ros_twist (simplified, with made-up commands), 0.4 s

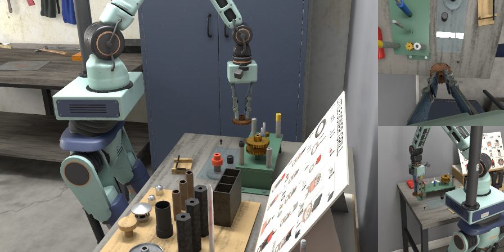R 449 149 117, -1 0 -100, -99 -16 1, 19. Base. Camera 490 -1288 672, -15 91 -38, 99 14 -5

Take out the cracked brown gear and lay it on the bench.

twist: {linear: {x: -0.001, y: 0.002, z: -0.165}, angular: {x: 0.00, y: 0.00, z: 0.00}}
gripper: {position: 0.000}
cmd_vel: {linear: {x: 0.000, y: 0.000}, angular: {z: 0.000}}
